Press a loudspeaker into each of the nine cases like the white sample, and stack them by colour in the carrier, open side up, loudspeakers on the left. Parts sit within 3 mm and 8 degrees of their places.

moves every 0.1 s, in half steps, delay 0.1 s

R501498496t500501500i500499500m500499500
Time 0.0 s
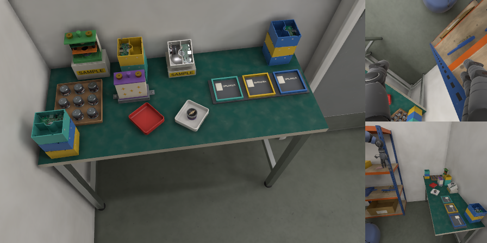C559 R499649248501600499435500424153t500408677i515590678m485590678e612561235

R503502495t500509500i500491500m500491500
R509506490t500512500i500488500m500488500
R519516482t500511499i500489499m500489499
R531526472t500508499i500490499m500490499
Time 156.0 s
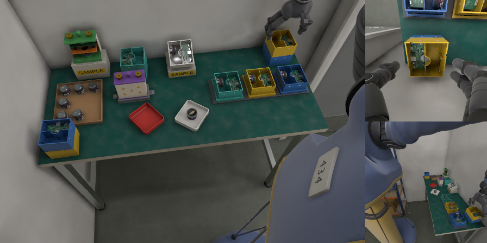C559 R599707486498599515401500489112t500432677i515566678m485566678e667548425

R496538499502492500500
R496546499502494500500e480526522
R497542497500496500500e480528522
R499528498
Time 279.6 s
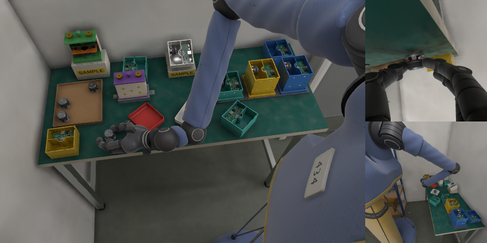C559 R425733374414545526462480410042t500450677i515501670m485527678e533634440

R574456507480498481500
R588458509474496478500e597390566
R596464510471496475500e607380562
R600466511471498473500e613380553
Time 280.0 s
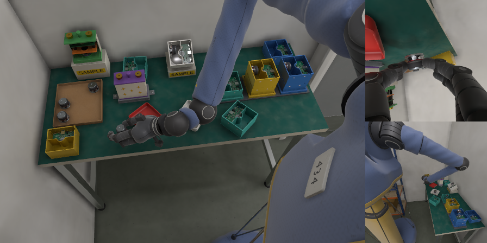C559 R439725376420558518460473412042t500450677i515501670m485527678e548618451

R602470510470498472500e616388540
R602472510470496472500e614394529
R604474512470496470500
R604478512470498468500
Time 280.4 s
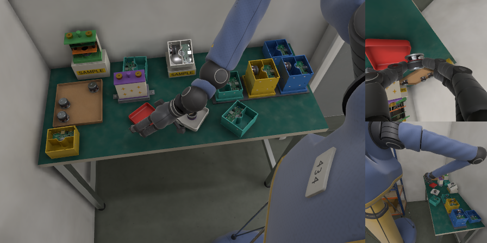C559 R460719379432574504455463419042t500450677i515501670m485527678e570596460

R604480512470498468500
R602482512470498468500
R604484514470500468500
R602486514472500469500
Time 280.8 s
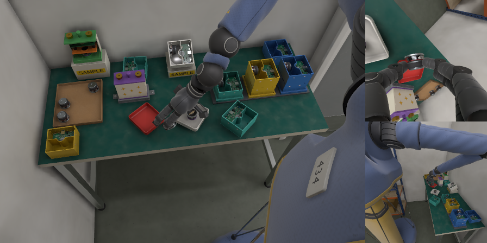C559 R482715381449585487448457426042t500450677i515501670m485527678e592582461

R602488512473498467500
R602490512473498467500
R602492514473500467500
R602496514473500467500
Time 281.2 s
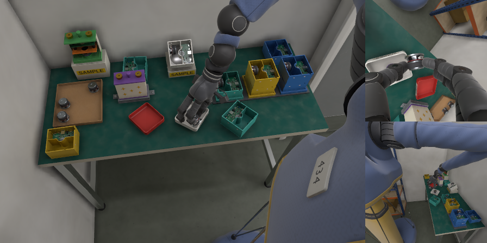C559 R504713384469590470438456434042t500450677i515501670m485527678e609575458

R602498514473498467500
R604500512473498467500e531494491
R600502513475500467500e523496491
R590508511478500470500e509500498
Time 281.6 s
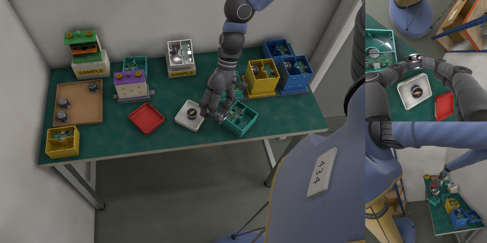C559 R526713387489587453429460442042t500450677i515501670m485527678e618571456

R574514507481498475500e491504502
R552522504486498482500
R530522505493498488500
R516520502
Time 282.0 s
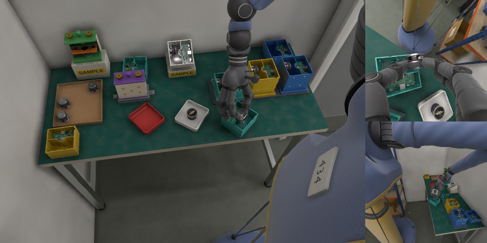C559 R542715389503581441422465447042t500450677i515501670m485527678e619571455

R506512499
R503504497
hold
R500498498
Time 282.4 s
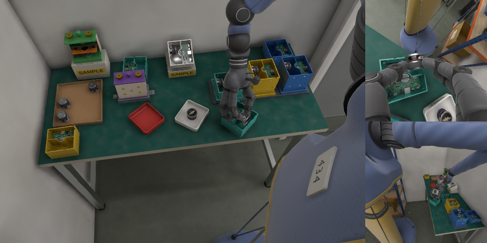C559 R543719390506580441422467447042t500450677i515501670m485527678e616572456

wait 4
R500498498
hold
hold
hold
R502500499498502500500
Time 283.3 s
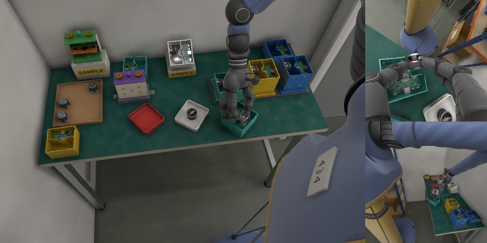C559 R543719390506580441422467447042t500450677i515501670m485527678e616572456

R504502499
R506510499
R506514499500500502500
R507518497
